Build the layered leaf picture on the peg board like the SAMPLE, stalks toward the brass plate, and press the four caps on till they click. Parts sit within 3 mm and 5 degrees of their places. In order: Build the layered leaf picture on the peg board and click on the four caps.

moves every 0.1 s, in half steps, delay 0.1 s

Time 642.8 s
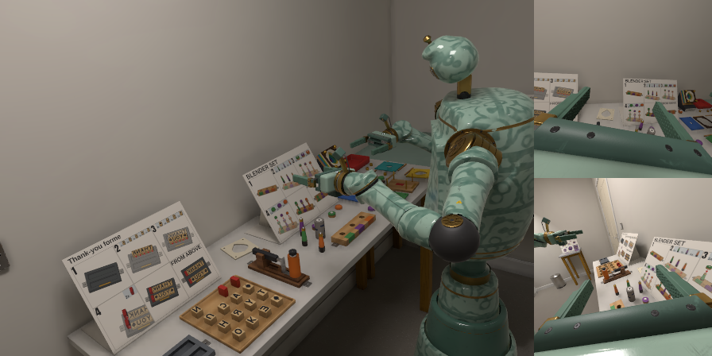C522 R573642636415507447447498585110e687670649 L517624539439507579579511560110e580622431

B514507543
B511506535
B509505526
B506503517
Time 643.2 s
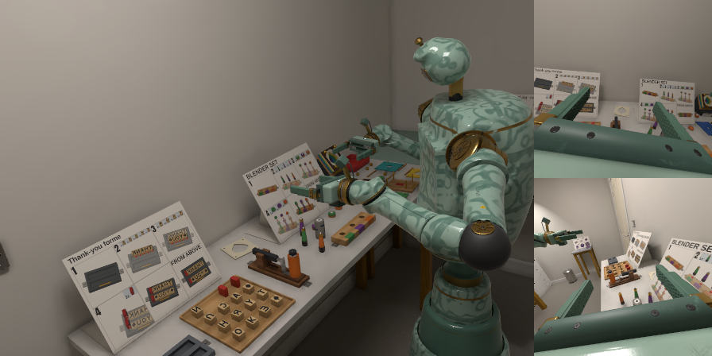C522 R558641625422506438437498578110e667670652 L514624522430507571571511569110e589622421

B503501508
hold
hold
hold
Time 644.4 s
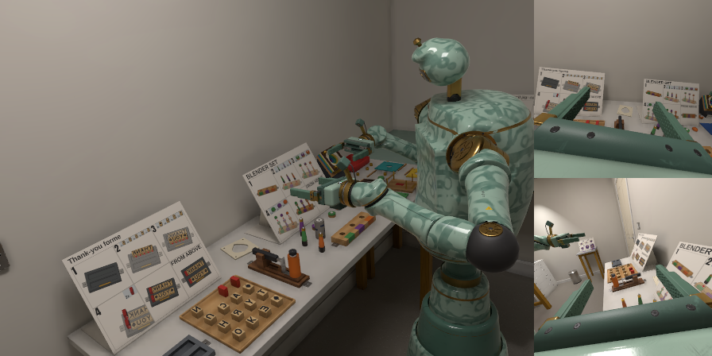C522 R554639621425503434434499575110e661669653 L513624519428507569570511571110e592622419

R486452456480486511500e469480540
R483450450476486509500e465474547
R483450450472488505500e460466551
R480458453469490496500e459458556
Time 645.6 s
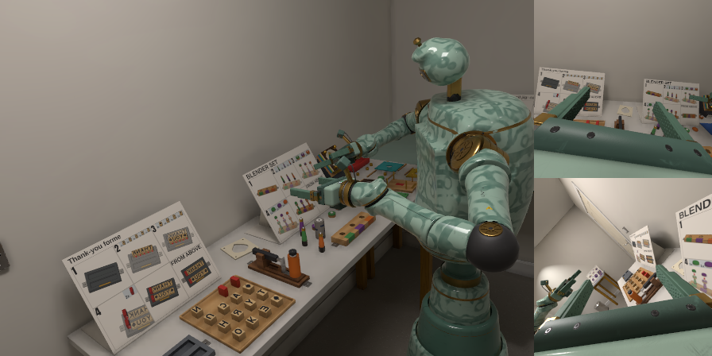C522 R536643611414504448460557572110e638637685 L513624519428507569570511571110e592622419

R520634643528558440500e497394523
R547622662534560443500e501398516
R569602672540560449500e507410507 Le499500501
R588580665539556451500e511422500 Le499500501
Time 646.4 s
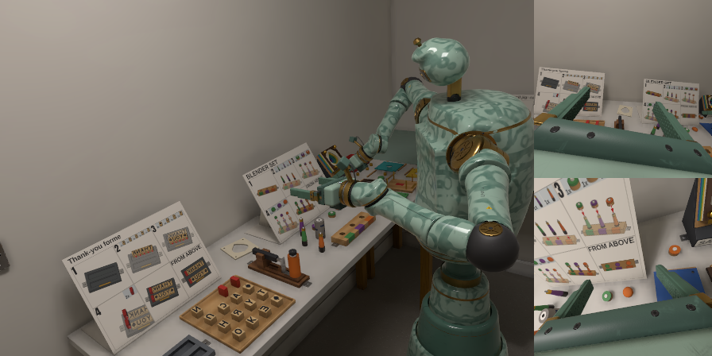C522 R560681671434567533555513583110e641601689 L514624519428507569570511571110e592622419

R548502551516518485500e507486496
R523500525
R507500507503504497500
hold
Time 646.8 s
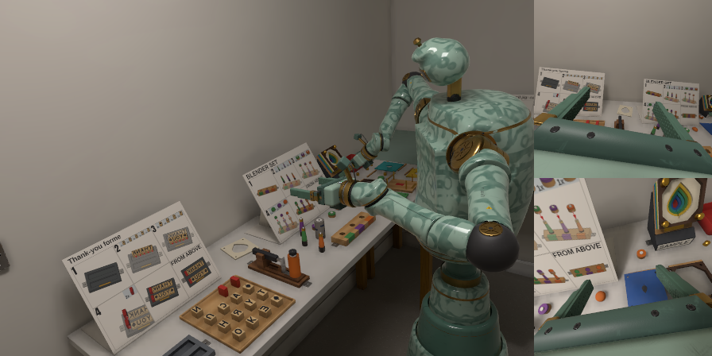C522 R568682681444569546563500577110e642595688 L514624519428507569570511571110e592622419

R500500497
hold
R503508500500500500460
R504522502500500500460
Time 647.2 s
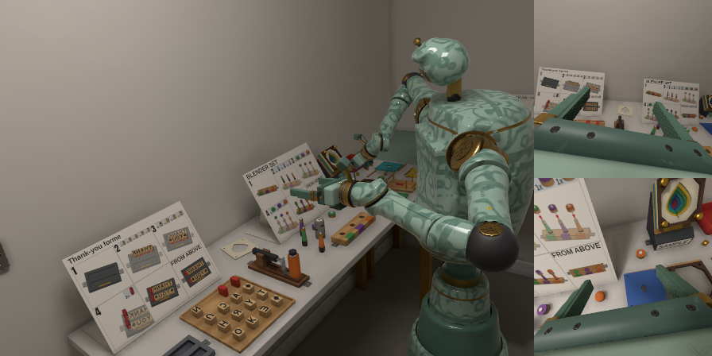C522 R568682681445569546564500577107e642596688 L513624519428507569570511571110e592622419

R507542502500502503461
R510558502503502506500
R513568499503502506500
R513568499503504506500
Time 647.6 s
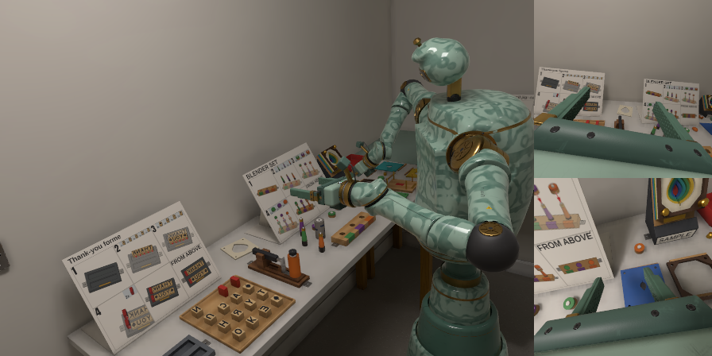C522 R570692681444567548565501576070e641603689 L513624519428507569570511571110e592622419

R511560500
R510546499503502503500
R507528499
hold
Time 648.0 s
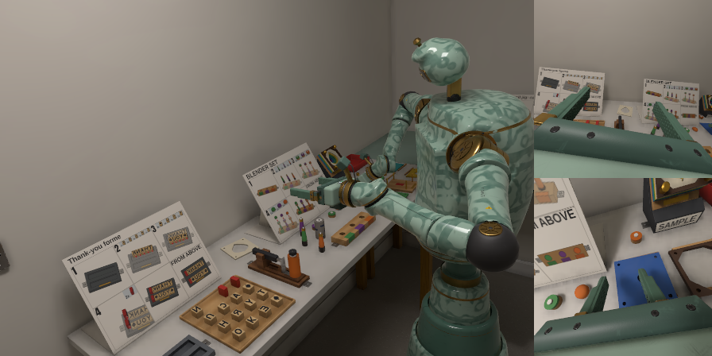C522 R572704681443565550567501575053e639615689 L513624519428507569570511571110e592622419

hold
hold
hold
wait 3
R494506506
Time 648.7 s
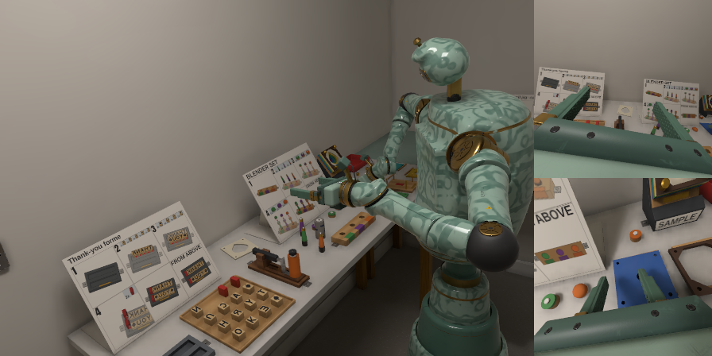C522 R572704681443565550567501575053e639617689 L513624519428507569570511571110e592622419

R490514510
R488518511
R490518510
R493518510500502500500
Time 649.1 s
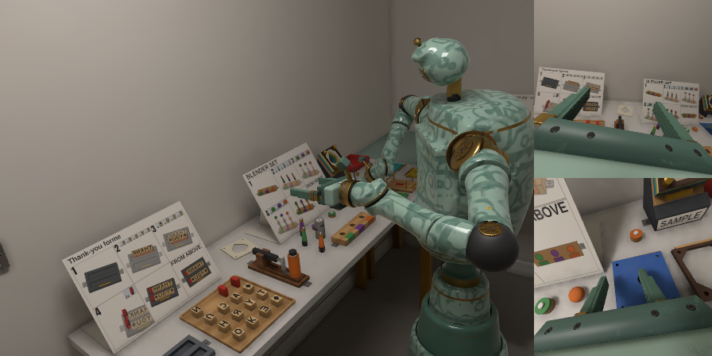C522 R570707683443565550567501575053e639619689 L513624519428507569570511571110e592622419

R496518507
R497518503
R500520500
R501514499
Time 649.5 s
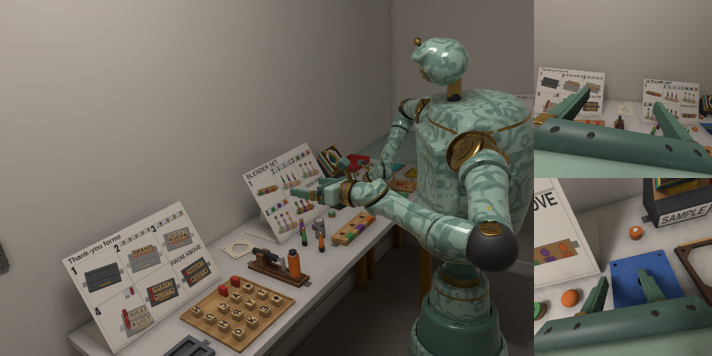C522 R569711684443565550567501574053e638623689 L513624519428507569570511571110e592622419

R500506500
hold
hold
R501498499500500500497
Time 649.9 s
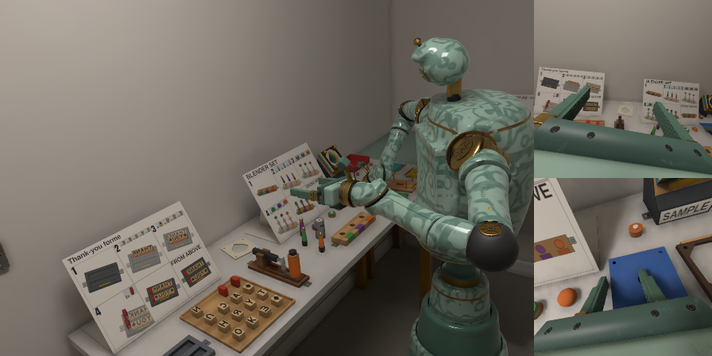C522 R569713684443565551567501574053e638625688 L513624519428507569570511571110e592622419

hold
R500500500500500500497
hold
R500500500499500501497
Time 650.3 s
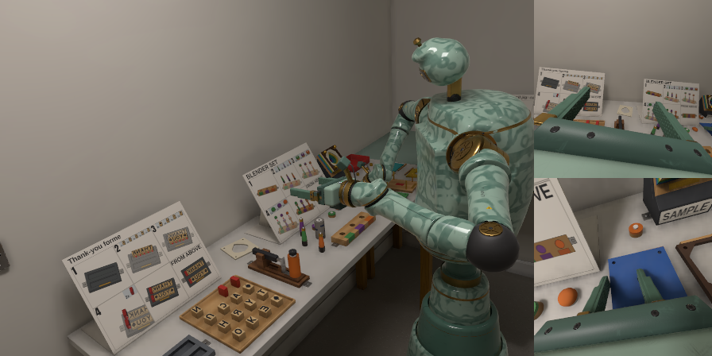C522 R569713684443565551567501574048e638624688 L514624519428507569570511571110e592622419

hold
R501500501500500500500
hold
R500500500
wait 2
R500480500
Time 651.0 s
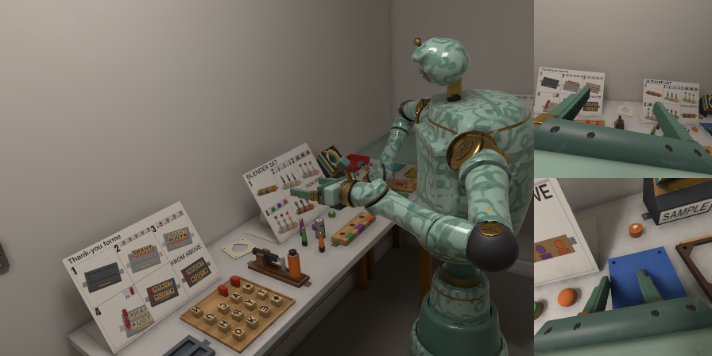C522 R569713684443565551567501574047e638624688 L514624519428507569570511571110e592622419

R500456500
R500432503
R503422503500504500500
R513436507500518500500
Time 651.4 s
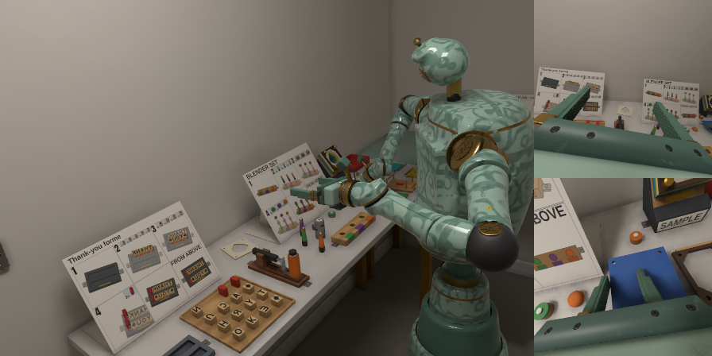C522 R569704684443565550567502574047e639617689 L513624519428507569570511571110e592622419

R522460512500530500500
R525482515500536500500
R526496516500538500500
R528502515500540500500
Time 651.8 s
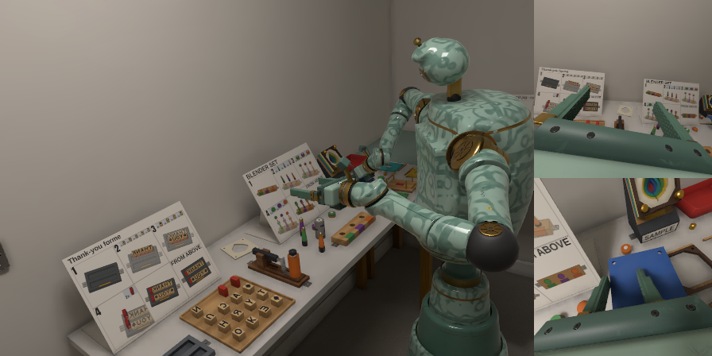C522 R573695686453565560579501561047e639611690 L513624519428507569570511571110e592622419

R527502513501540501500
R527500513503538500500
R528502515501538499500
R528502515500540500500
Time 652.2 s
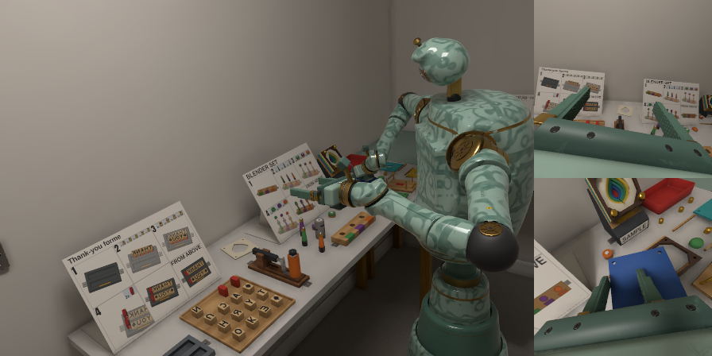C522 R579695689472565571593501536047e638617689 L513624519428507569570511571110e592622419

R528502515500540500500
R527500513500538500500
R528500515500538500500
R528500512500540500500
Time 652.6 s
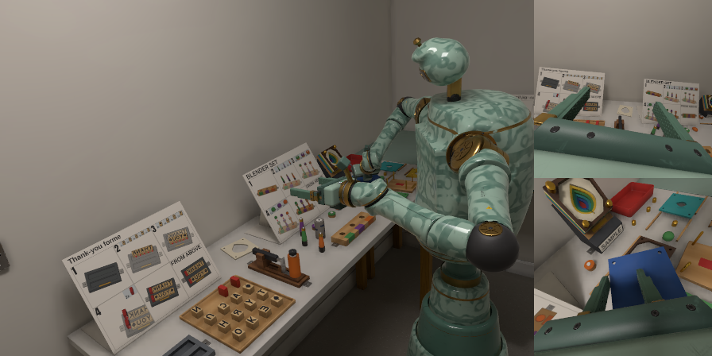C522 R584695693493565575600501508047e636621689 L513624519428507569570511571110e592622419

R528502512501540499500
R527500513501538499500
R528500512500538500500
R529500513500538500500
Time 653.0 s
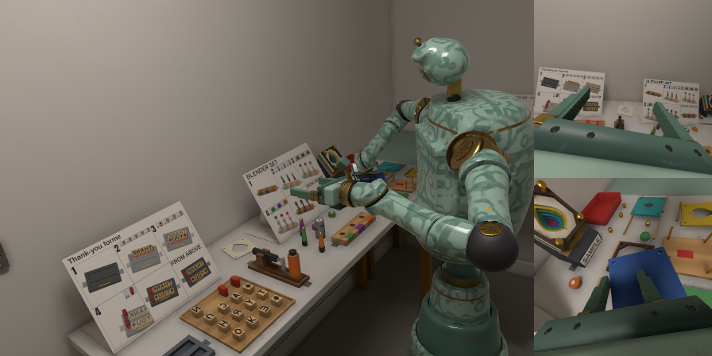C522 R590696695515565574598501480047e635624688 L513624519428507569570511571110e592622419

R528500515500538500500
R527500513500538500500
R527500511499538499500
R528502512499538499500
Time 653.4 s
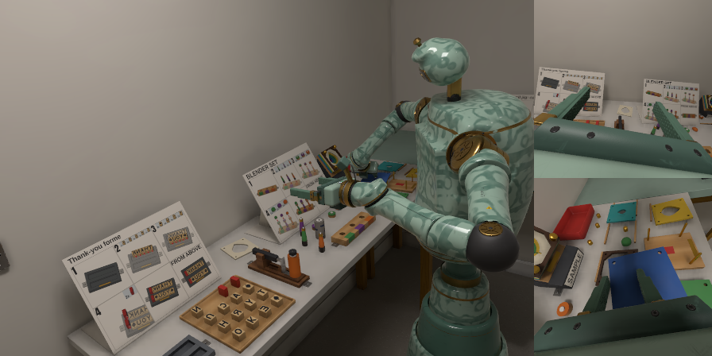C522 R596696698535565567588501453047e634624688 L513624519428507569570511571110e592622419

R528500512500538500500
R528500512500538500500
R528500512500538500500
R527500511500538500500
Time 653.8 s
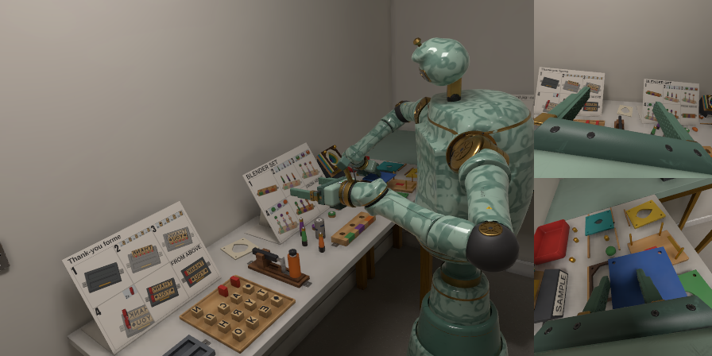C522 R602696701553565554571500430047e633624688 L513624519428507569570511571110e592622419

R525500512500538500500
R525500512500538500500
R528500512500538500500
R528500512500538500500
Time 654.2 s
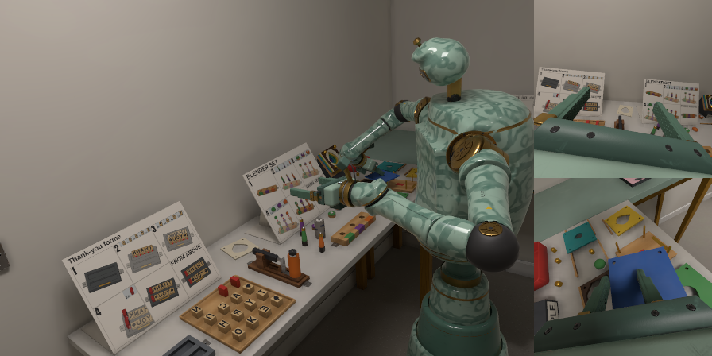C522 R607696703566565537549500413047e633624689 L513624519428507569570511571110e592622419

R527500511500538500500
R527500511500538500500
R525500512500538500500
R525500512500538500500
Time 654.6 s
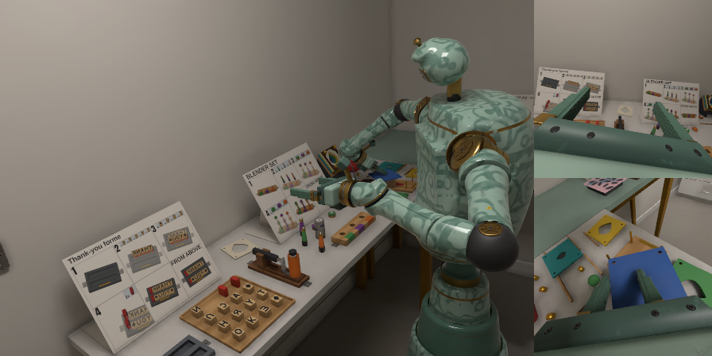C522 R613697706574565516522499402047e633623689 L513624519428507569570511571110e592622419

R527500511500538500500
R527500511500536500500
R525500512500536500500
R525500512500538500500
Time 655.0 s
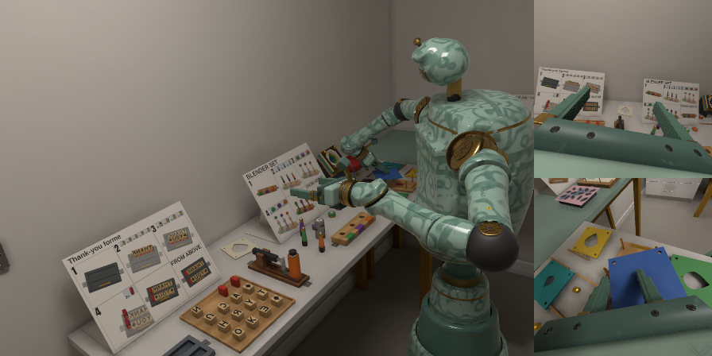C522 R618697708576565495494499400047e634622689 L513624519428507569570511571110e592622419

R527500511500538500500
R527500511500538500500
R524500511500536500500
R521500510500534500500
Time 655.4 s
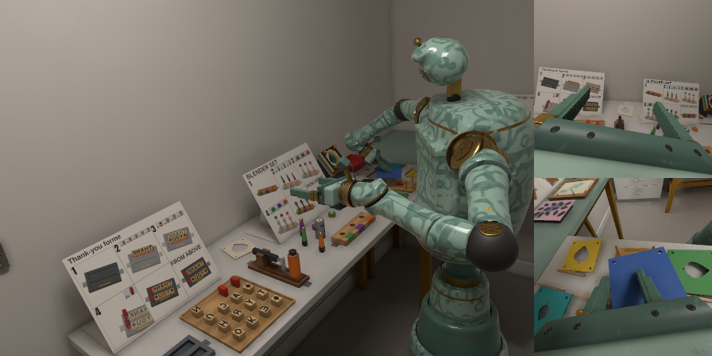C522 R624697711571565473466499406047e634623689 L513624519428507569570511571110e592622419

R521500510500532500500
R517500509500526500500
R513500505501516499500
R506498503501508499500
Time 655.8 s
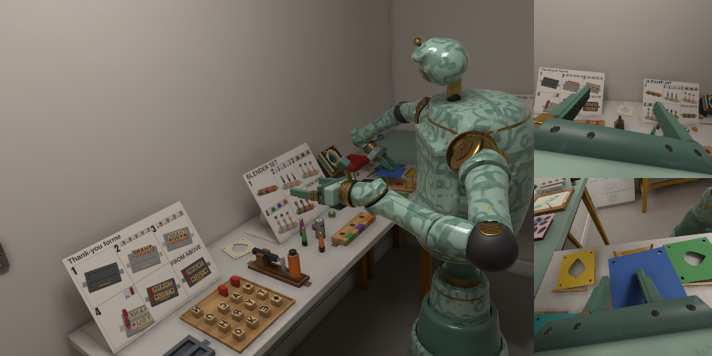C522 R628698713563565457445498417047e633625688 L514624519428507569570511571110e592622419

hold
hold
hold
R513502490
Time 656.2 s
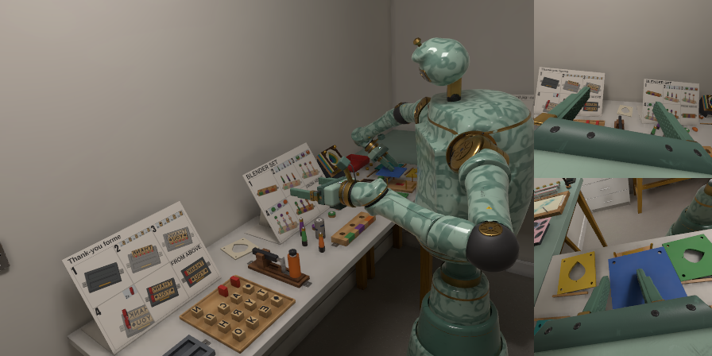C522 R629697713562565455442499419047e633626688 L513624519428507569570511571110e592622419

R525504482
R532504481
R529504481
R526504484
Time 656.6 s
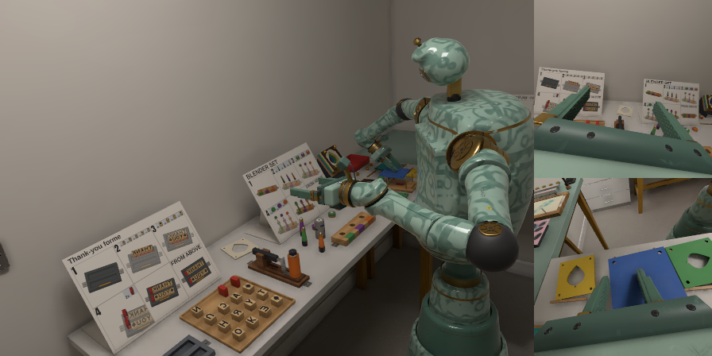C522 R633698710562564455442499418047e636621689 L514624519428507569570511571110e592622419

R519504488500500503500
R509506495
R501508499500500500500
R499510499
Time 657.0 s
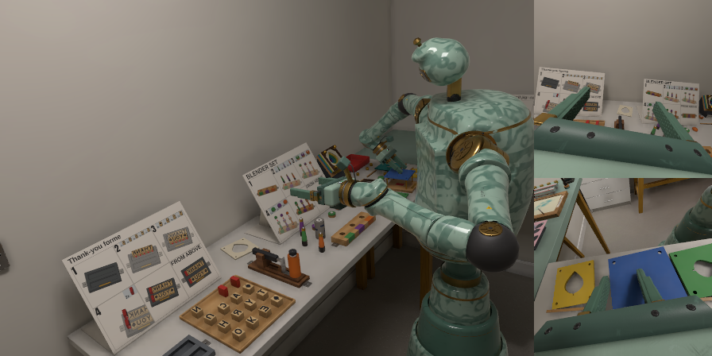C522 R637700708561565455442499419047e638617689 L514624519428507569570511571110e592622419

R500510500
R500510500
R500508500
hold
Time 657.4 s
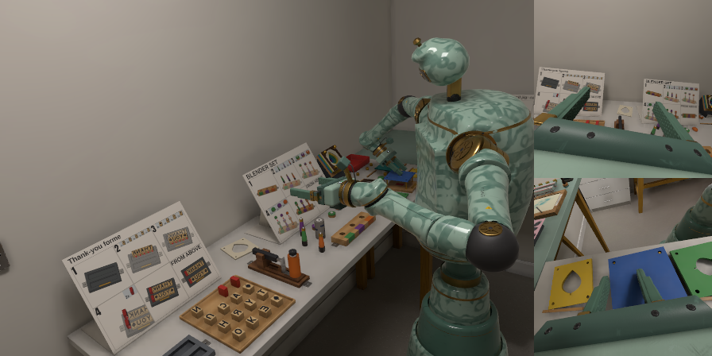C522 R637702708562565455442499419047e638620689 L513624519428507569570511571110e592622419

hold
hold
R500508500
R501518499
R501524499
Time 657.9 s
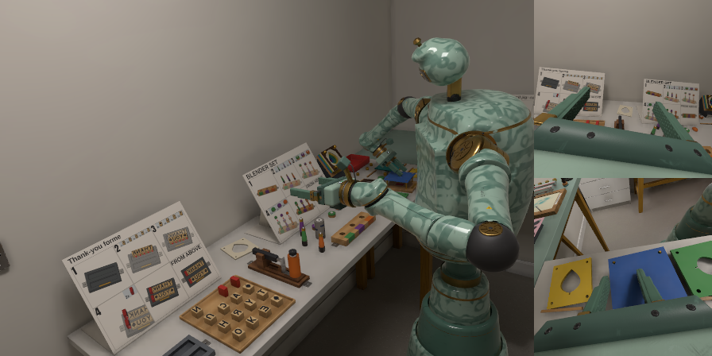C522 R637703708562565455442499419047e637621689 L514624519428507569570511571110e592622419

R500526500
R500526500
R500526500
R500518500
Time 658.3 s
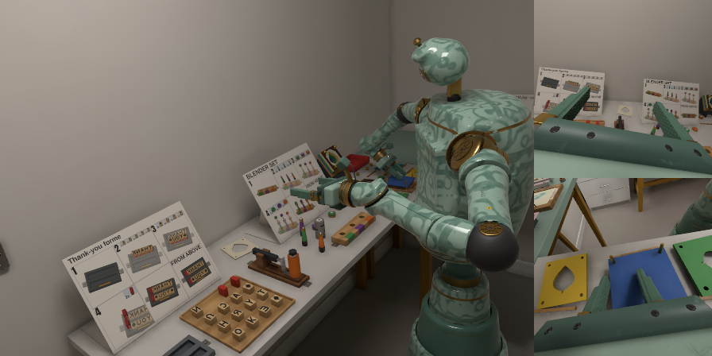C522 R637709708562565455442499419047e636626688 L513624519428507569570511571110e592622419

R500510500500500500506
hold
R500502500
hold
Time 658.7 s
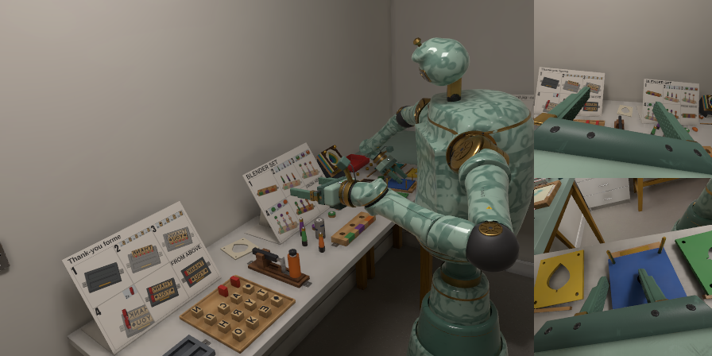C522 R637712708562565455442499419053e635630687 L513624519428507569570511571110e592622419

hold
hold
R500480500
R500456500
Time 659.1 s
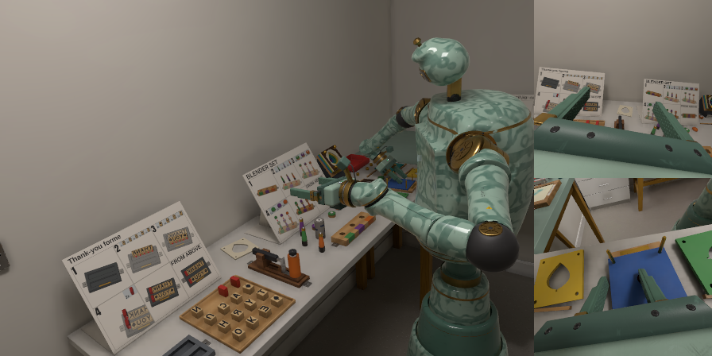C522 R637711708562565455442499419053e635630687 L513624519428507569570511571110e592622419

R501434501500498500500
R503424503500494500500
R501442510500484500500
R501470516500472500500
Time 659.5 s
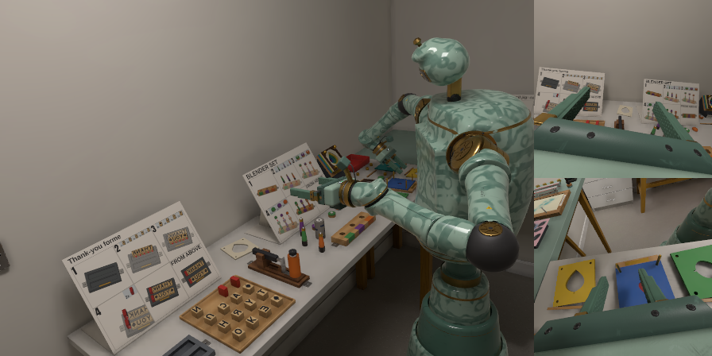C522 R637698709563565458445499416053e638617689 L514624519428507569570511571110e592622419

R499490520499464499500
R499496520499462499500
R499498520500462500500
R499498520500462500500
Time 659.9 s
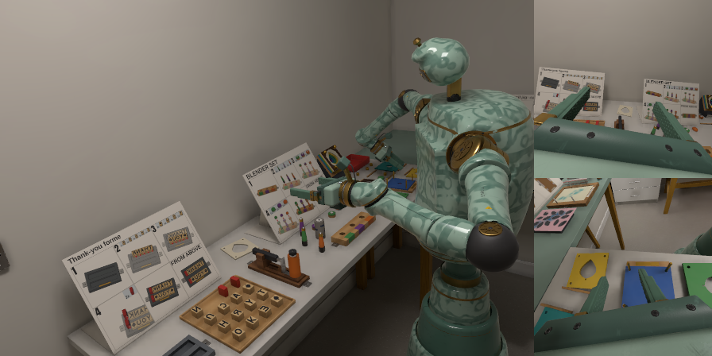C522 R637696713572565476469499405053e638613690 L513624519428507569570511571110e592622419

R499500520500464500500
R501500521500464500500
R501500521500462500500
R499500520501462501500
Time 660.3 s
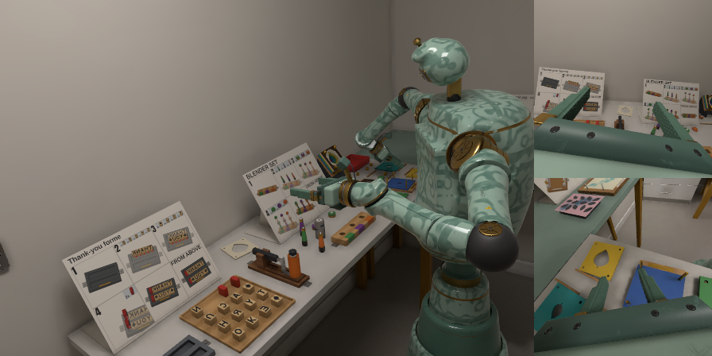C522 R637696717576565496496499400053e639611690 L513624519428507569570511571110e592622419

R499500520501464501500
R499498520500464500500
R498498521500462500500
R498500521500462500500
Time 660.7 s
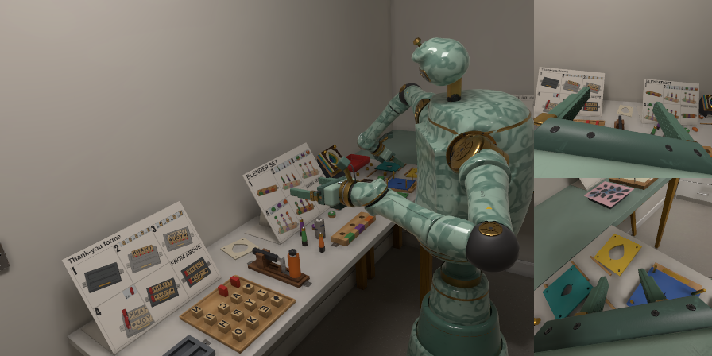C522 R636696721574565517523499403053e640607690 L513624519428507569570511571110e592622419

R499500520500462500500
R499500520500462500500
R498498521500464500500
R499498520500464500500
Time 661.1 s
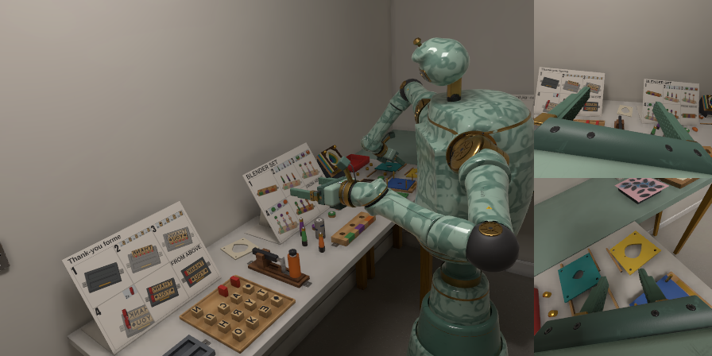C522 R636696726566565537549499413053e640602689 L513624519428507569570511571110e592622419

R498498521501462501500
R499500520501462501500e513480496
R499498520500462500500e510480496
R498500518500466500500
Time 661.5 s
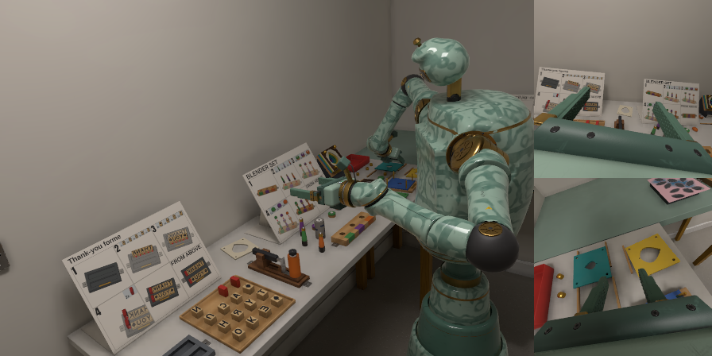C522 R636696730553566554571500430053e642598689 L513624519428507569570511571110e592622419

R498498513500478500500
hold
R500500500
hold
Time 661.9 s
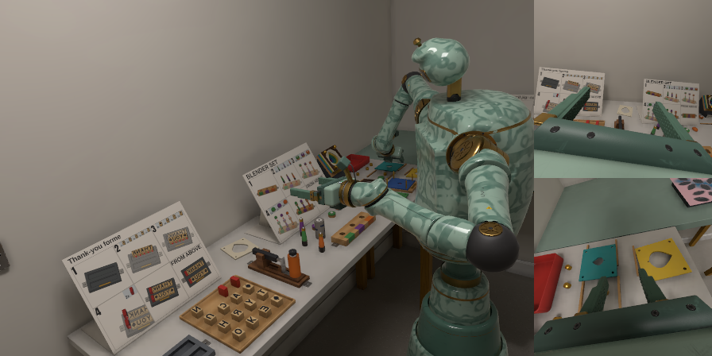C522 R636696732545566560580500440053e642595688 L513624519428507569570511571110e592622419

hold
hold
R500498508500486500500
R498498518500470500500
R499498520501462501500
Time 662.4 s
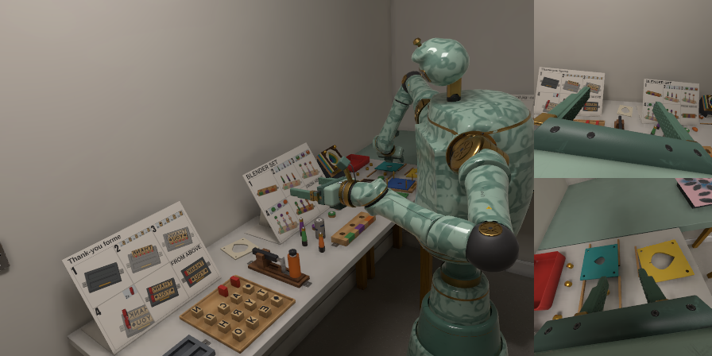C522 R635696733541566563584500446053e642595688 L513624519428507569570511571110e592622419

R498500518501462501500
R497500520500462500500
R495498518500462500500
R497498517500462500500
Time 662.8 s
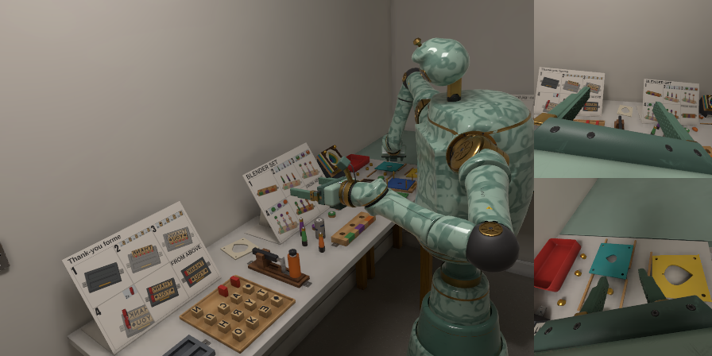C522 R635696738521565573596501471053e643591687 L513624519428507569570511571110e592622419

R498498518500462500500
R498498521500464500500
R497500520500462500500
R497500517500462500500
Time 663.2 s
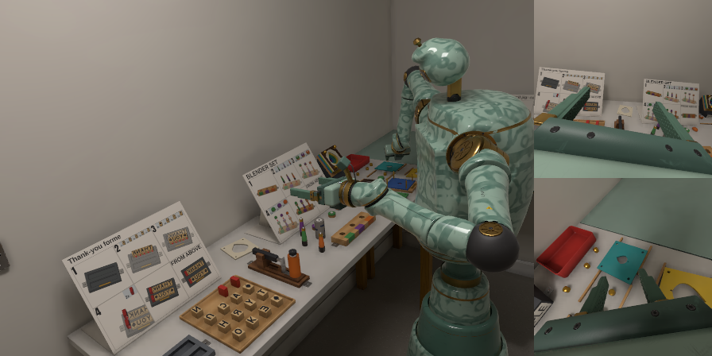C522 R634696742501565576600501498053e644589687 L514624519428507569570511571110e592622419

R497498517500462500500
R498498518501462501500
R497500517501462501500
R497500517500462500500
